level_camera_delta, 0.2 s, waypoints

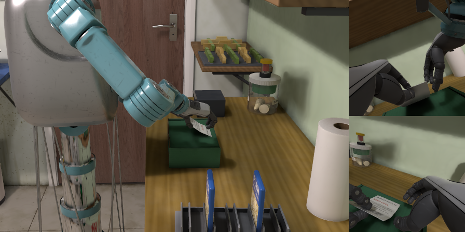R 93 569 1364, 8 86 50, 99 -11 3, 44, tips 15 18 124, 21 76 125, 4 76 125. L 43 557 1427, 67 66 -34, -73 66 -15, 0, tips 16 -41 124, 17 -52 125, 7 -45 63. Base. Camera 702, 0 37 93, 100 -1 0

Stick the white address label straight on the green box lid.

R502506511500500500501t500500500i500500500m500500500 L490516500t501493498i501507498m500500500
